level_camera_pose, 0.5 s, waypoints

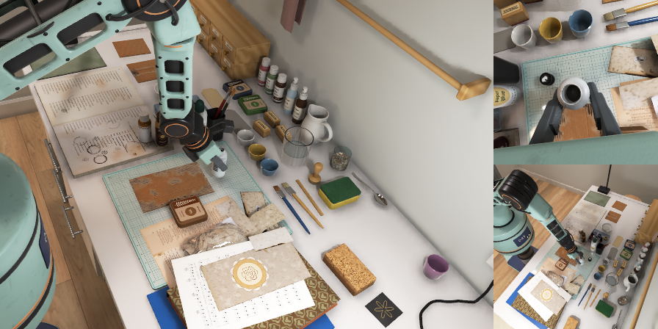R 34 825 828, 47 84 27, 50 0 -87, 34. Camera 883, 8 70 71, 99 -12 0
R508706457547584527550500413034

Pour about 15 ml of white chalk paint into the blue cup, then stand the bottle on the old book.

R515695460540587530574489433024
